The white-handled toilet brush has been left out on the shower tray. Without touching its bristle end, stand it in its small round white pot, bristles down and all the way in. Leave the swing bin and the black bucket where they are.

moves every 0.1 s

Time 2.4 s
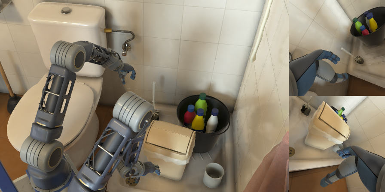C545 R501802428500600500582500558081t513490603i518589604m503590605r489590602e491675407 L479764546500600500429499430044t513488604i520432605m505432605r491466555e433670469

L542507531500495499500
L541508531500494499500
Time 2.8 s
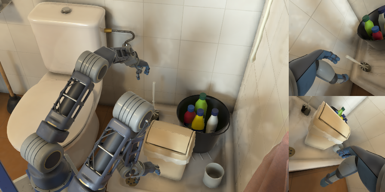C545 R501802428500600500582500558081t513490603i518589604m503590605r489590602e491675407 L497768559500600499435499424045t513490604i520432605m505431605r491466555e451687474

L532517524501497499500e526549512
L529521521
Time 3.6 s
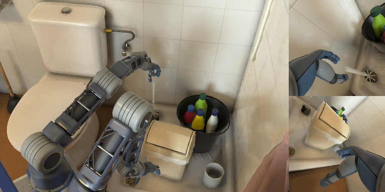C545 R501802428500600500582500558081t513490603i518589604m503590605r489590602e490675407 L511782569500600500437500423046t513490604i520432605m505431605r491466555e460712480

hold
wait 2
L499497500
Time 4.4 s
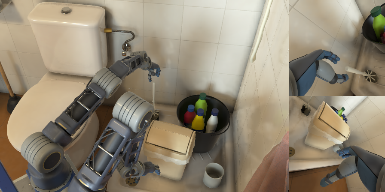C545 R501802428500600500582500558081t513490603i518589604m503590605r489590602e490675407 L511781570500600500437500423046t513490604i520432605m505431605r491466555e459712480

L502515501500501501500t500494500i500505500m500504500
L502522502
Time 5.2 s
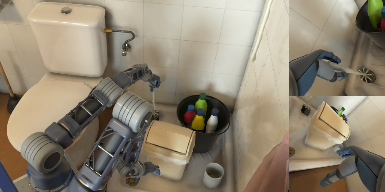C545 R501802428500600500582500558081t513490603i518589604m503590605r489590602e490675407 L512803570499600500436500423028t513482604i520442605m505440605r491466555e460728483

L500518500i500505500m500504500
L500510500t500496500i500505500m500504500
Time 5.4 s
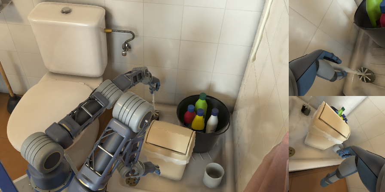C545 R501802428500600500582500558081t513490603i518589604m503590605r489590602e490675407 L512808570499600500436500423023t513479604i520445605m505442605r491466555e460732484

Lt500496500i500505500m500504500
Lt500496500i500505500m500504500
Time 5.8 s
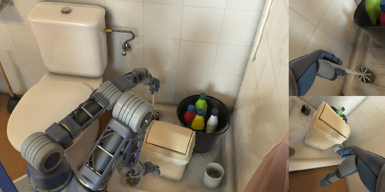C545 R501802428500600500582500558081t513490603i518589604m503590605r489590602e491675407 L512808570500600500436500423016t513477605i520450605m505446605r491466555e460733484

Li500505500m500504500
Li500506500m500504500
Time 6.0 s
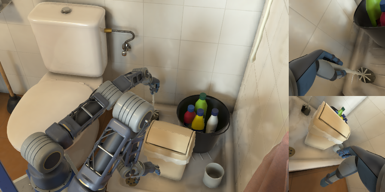C545 R501802428500600500582500558081t513490603i518589604m503590605r489590602e491675407 L512808570499600500436500423014t513478605i520452606m505449605r491466555e460733484

Li500501500m500504500
Lm500504500
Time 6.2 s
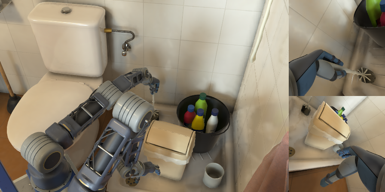C545 R501802428500600500582500558081t513490603i518589604m503590605r489590602e491675407 L512808570500600500436500423013t513478605i520455606m505451605r491466555e460733484

Lm500505500
R500499499 L499499499t500494499i499505499m500501499
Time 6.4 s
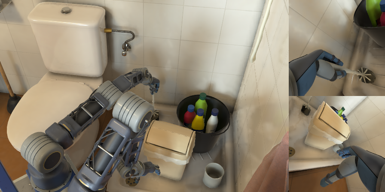C545 R501802428500600500582500558081t513490603i518589604m503590605r489590602e491675407 L512808570500600500436500423013t513479605i520454606m505453606r491466555e460733484

R504500495 L499494499t500489498i499507498m500502498r500500498
R508501491 L499487499t501486496i499508497m500503497
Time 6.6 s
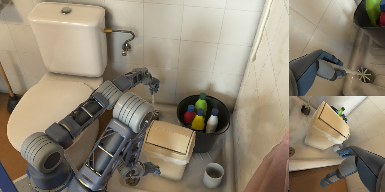C545 R501802427500600500582500558081t513490603i518589604m503590605r489590602e491675406 L512808570499600500436500423011t513478605i520456606m505452605r491466555e460732484

R513502487 L500473499t501489497i499506498r500500497
R517503483 L501461499t501492498i499504499m500503499e499471498
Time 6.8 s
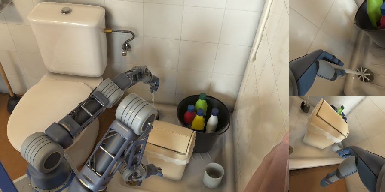C545 R504803424500600500582500558081t513490603i518589604m503590605r489590602e494676404 L512803570499600500436500423009t513476604i521457605m505452605r491466554e460728483

R521504479 L502451497500501500500t501492498m499504498r500500498
R524505476 L502446495t501490498i498505498r500500498
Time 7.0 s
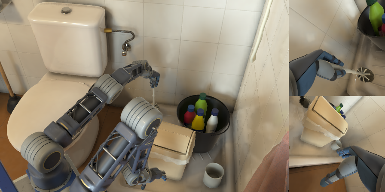C545 R509804420500600500582500558081t513490603i518589604m503590605r489590602e498677401 L512793570500600500436500424010t513476604i521456606m505452605r491466552e460720482

R525505475 L504445492500502500500t501489497i498506497m499505497r500500498
R525504475 L505447490500503500500m500505498r500500498
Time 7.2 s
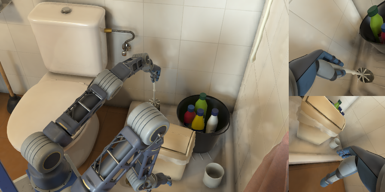C545 R514805414500600500582500558081t513490603i518589604m503590605r489590602e503678396 L513781568500600500435500424009t513476604i520457606m505452605r491466551e460712480

R525504475 L507451485500503500500r500499498
R525505475 L510454481500504500500r500499498
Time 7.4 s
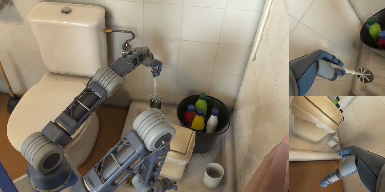C545 R520806409500600500582500558081t513490603i518589604m503590605r489590602e507679391 L515770565500600500433500426009t513476604i520457605m505452605r491466550e461705476

R522505478 L512457477499505500500r500499498
R519503481 L513459474499505500500
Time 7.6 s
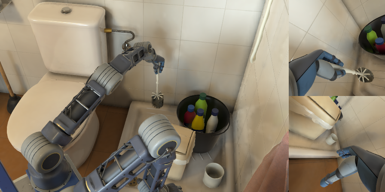C545 R525808404499600500582501558081t513490603i518589604m503590605r489590602e511680386 L517761560500600500430500428009t513476604i520457605m505452605r491465549e462699473

R515502485 L516460471500506500500
R510501489 L516460469500506500500t502489497r500499499
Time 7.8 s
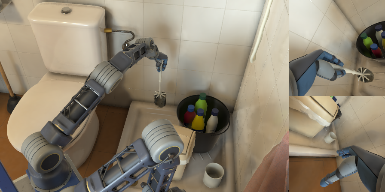C545 R528808401500600500582501558081t513490603i518589604m503590605r489590602e513681382 L521752554500600500427500432009t513476604i520457605m505452605r491465548e463693468

R505500495 L517461467500506500500
R501500498 L518461466500506500500
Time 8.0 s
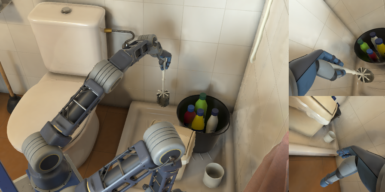C545 R530808399500600500582500558081t513490603i518589604m503590605r489590602e513681381 L525744547500600500424500435009t513476604i520457605m505452605r491464547e463687462

L519461465500506500500
L519461465500506500500
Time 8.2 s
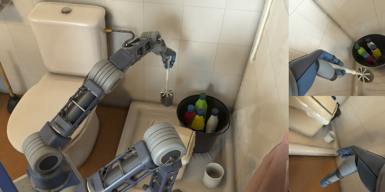C545 R530809399500600500582500558081t513490603i518589604m503590605r489590602e513681381 L529736539500600500421500439009t513476604i520457605m505452605r491464547e464683457

R500499500 L520464464500507500500e505488477
L521468463500507500500
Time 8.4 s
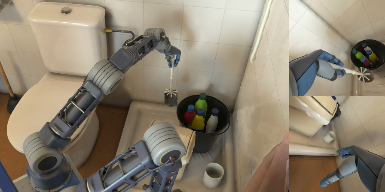C545 R530809399500600500582500558081t513490603i518589604m503590605r489590602e513681381 L534728532500600500418500443009t513476604i520457605m505452605r491464547e465680452

L523476461500506500500
L525483460499506500500
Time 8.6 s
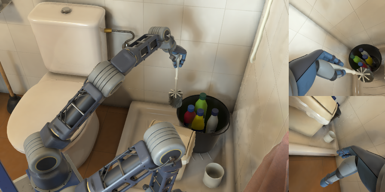C545 R530809399500600500582500558081t513490603i518589604m503590605r489590602e513681381 L539722523500600500415500447009t513476604i520457605m505452605r491464547e466678447

L527491459499507500500
L529496459500506500500
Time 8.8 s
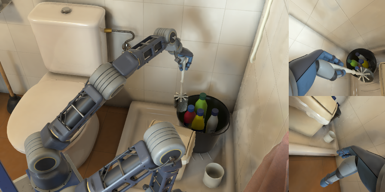C545 R530809399500600500582500558081t513490603i518589604m503590605r489590602e513681381 L545720514499600499413499451009t513476604i520457605m505452605r491464547e468677443

L530498459500506499500
L531499460500507499500
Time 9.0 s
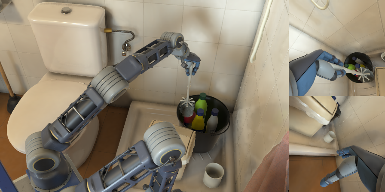C545 R530809399500600500582500558081t513490603i518589604m503590605r489590602e513681381 L552720505500600499411500455009t513476604i520457605m505452605r491464547e470678439

L532500461500507500500
L533501461500506500500
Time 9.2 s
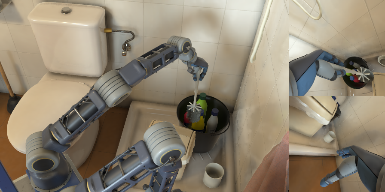C545 R530809399500600500582500558081t513490603i518589604m503590605r489590602e513681381 L559720497500600500408500460009t513476604i520457605m505452605r491464547e473680436

L532505462500506500500
L531511464500506500500
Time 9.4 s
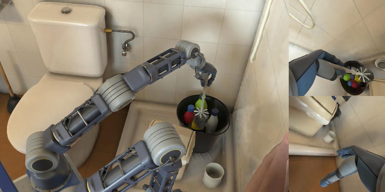C545 R530809399500600500582500558081t513490603i518589604m503590605r489590602e513681381 L566722488500600500407499464009t513476604i520457605m505452605r491464547e476683434

L529519467500506499500
L527527469500506499500
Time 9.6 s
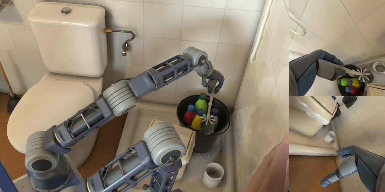C545 R530809399500600500582500558081t513490603i518589604m503590605r489590602e513681381 L573726481500600500405500469009t513476604i520457605m505452605r491464547e480687432

L525533472500506500500
L522536475500506500500
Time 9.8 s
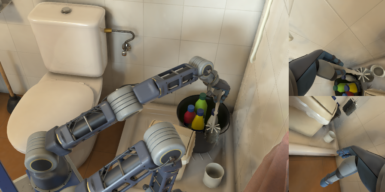C545 R530809399500600500582500558081t513490603i518589604m503590605r489590602e513681381 L579733475500600500404499473009t513476604i520457605m505452605r491464547e483692430

L518539480500505499500
L515542482500504499500
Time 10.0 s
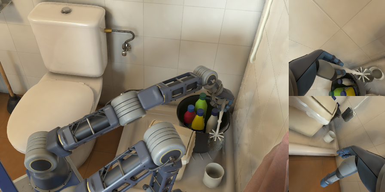C545 R530809399500600500582500558081t513490603i518589604m503590605r489590602e513681381 L583742470500600500403500477009t513476604i520457605m505452605r491464547e486696429

L511546486500503500500
L508548490500503500500
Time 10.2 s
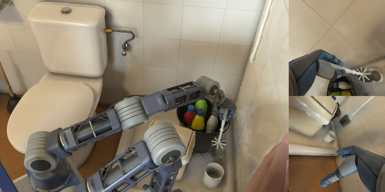C545 R530809399500600500582500558081t513490603i518589604m503590605r489590602e513681381 L586752467500600500402500479009t513476604i520457605m505452605r491464547e488701427

L505545494
L503539495500501500500
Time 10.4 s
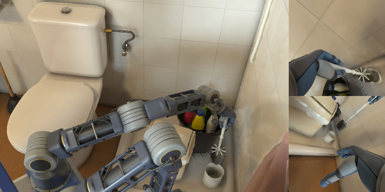C545 R530809399500600500582500558081t513490603i518589604m503590605r489590602e513681381 L587763466500600500402500481009t513476604i520457605m505452605r491464547e490705427

L501527497500501500500
L501516499
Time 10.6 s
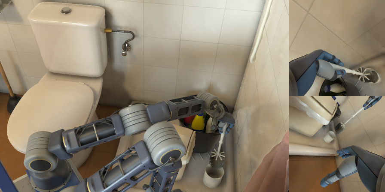C545 R530809399500600500582500558081t513490603i518589604m503590605r489590602e513681381 L588770465500600500402500482009t513476604i520457605m505452605r491464547e491708427

L500506500
hold
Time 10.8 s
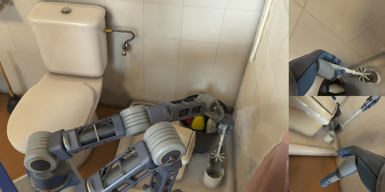C545 R530809399500600500582500558081t513490603i518589604m503590605r489590602e513681381 L588772465500600500402500482009t513476604i520457605m505452605r491464547e491709427

hold
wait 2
R499498500
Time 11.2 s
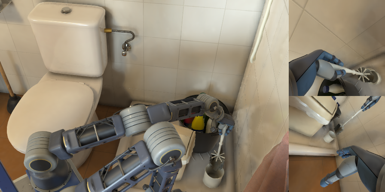C545 R530809399500600500582500558081t513490603i518589604m503590605r489590602e513681381 L588772465500600500402500482009t513476604i520457605m505452605r491464547e491709427

hold
hold
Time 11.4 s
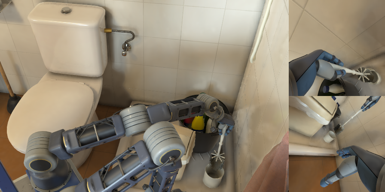C545 R530808399500600500582501558081t513490603i518589604m503590605r489590602e513681381 L588772465500600500402500482009t513476604i520457605m505452605r491464547e491709427

hold
L500502500
R500499500 L500506500
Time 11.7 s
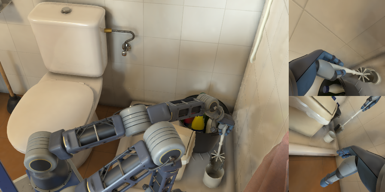C545 R530808399500600500582501558081t513490603i518589604m503590605r489590602e513681381 L588772465500600500402500482009t513476604i520457605m505452605r491464547e491709427

L500510500
L501513500e500507505
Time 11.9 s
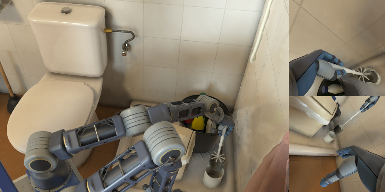C545 R530808399500600500582501558081t513490603i518589604m503590605r489590602e513681381 L588775465500600500402500482009t513476604i520457605m505452605r491464547e491711427

L501515500
L500516500
